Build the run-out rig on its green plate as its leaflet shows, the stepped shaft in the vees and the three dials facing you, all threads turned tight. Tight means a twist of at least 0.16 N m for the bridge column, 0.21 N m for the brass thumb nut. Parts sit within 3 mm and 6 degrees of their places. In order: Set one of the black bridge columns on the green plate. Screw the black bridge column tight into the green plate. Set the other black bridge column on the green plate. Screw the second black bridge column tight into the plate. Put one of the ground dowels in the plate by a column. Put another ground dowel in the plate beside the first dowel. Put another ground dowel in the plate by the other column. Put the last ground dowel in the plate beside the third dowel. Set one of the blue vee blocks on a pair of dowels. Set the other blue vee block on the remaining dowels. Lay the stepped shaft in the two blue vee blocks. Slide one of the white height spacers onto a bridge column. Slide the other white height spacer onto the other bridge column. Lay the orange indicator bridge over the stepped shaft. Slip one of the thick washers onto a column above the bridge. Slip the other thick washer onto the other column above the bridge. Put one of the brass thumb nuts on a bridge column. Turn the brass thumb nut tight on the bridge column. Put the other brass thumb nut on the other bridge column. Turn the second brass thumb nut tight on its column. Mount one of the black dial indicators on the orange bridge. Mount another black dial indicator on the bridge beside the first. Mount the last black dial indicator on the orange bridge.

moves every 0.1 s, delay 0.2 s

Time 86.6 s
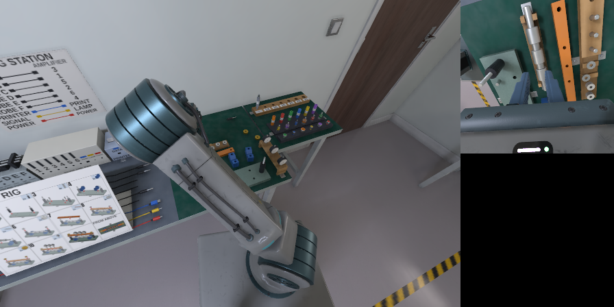C552 R466656371500600499475501597024e477546301 E491552

R462529542501494501500
R469531534501495501500
R480529520
R491521510
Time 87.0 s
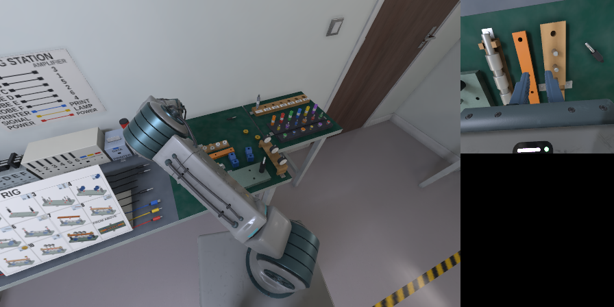C552 R449667390500600498465502594024e468566316 E491552

R497510503
R499503501
hold
hold
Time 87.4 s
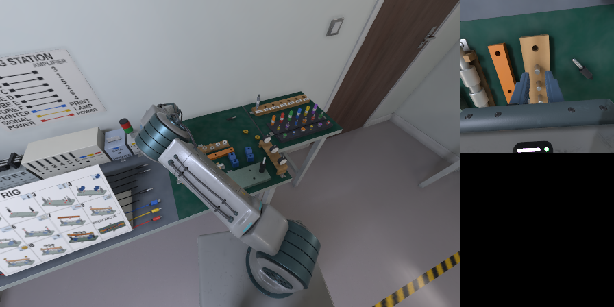C552 R443676396500600499463501593024e467576322 E491552

R500508500
R500516500
R501518500
R500514500
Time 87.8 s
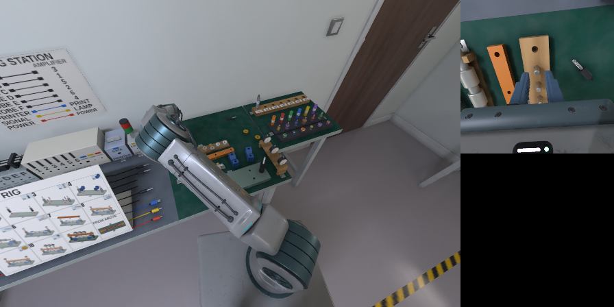C552 R443676396499600499463501593024e466577322 E491552

R500508499
R500503500500499500476
hold
hold
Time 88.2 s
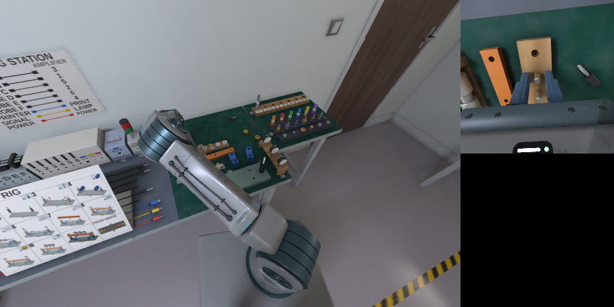C552 R443683396499600499463501593024e466580323 E491552

hold
R500498500
R500489500
R501478500
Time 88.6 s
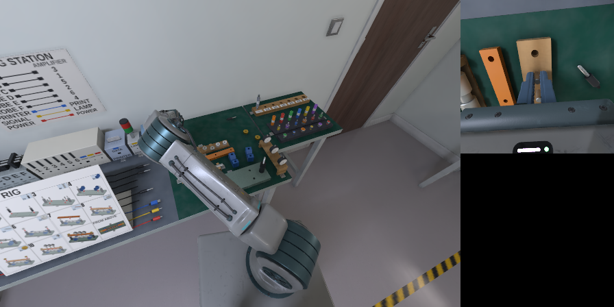C552 R443683396500600499462501593009e466581323 E491552

R502467498e502481491
R505462495e503476487
R514467486500498500500
R526477477500496500500
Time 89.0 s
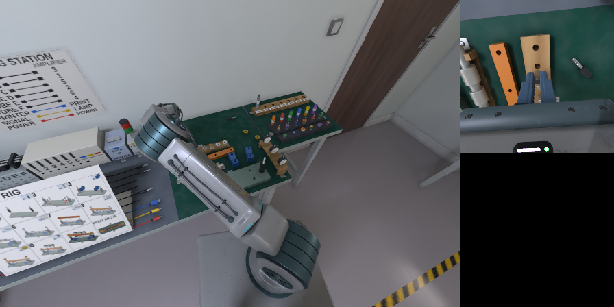C552 R443673395499600499462501593009e467576321 E491552

R536489468500494500500
R542500462500493500500
R544507458499492499500
R545511458499492499500
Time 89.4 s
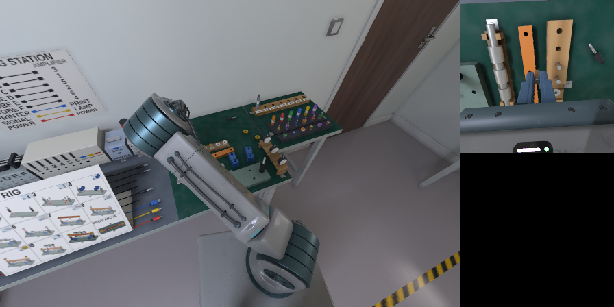C552 R455665385499600500456500590009e471560313 E491552

R545513459500492500500
R544513460500493500500e518479493
R540513463499494499500
R534514468499494499500
